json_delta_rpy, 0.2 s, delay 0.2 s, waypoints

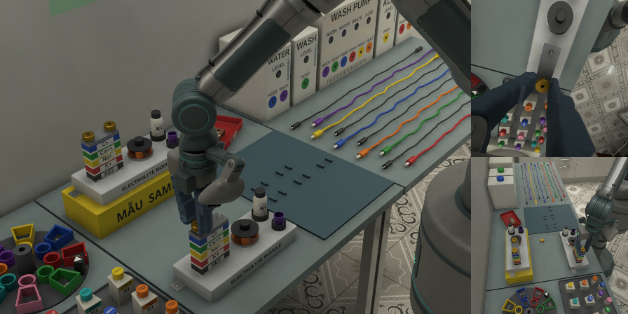R 526 266 154, -1 1 -100, -95 30 1, 24. Base. Camera 47 1115 943, 36 -75 -55, -91 -42 -2

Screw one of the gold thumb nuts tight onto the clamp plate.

{"arm": {"position": {"x": -0.2, "y": 0.8, "z": -2.5}, "rotation": {"roll": 0.1, "pitch": -0.1, "yaw": 0.0}, "grip": 0.21}, "base": {"forward": 0.0, "left": 0.1, "turn_left": 0.0}}
